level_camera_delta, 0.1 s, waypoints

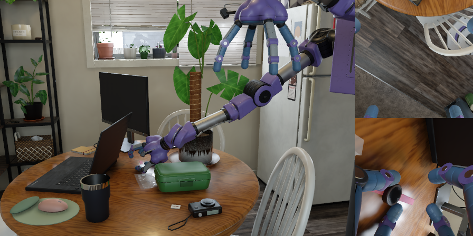R -179 499 1348, -67 56 49, 9 -59 80, 65, tips 0 -41 179, 43 0 179, 0 43 179, -41 1 179. L 216 47 842, -1 100 0, -9 0 100, 195, tips 0 110 179, 110 0 179, 0 -110 179, -110 0 179. Camera 1299, 0 22 98, 100 1 0

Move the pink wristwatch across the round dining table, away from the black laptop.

R501504501500500500478t500511500i488500500m500487500r507499500 L500500500
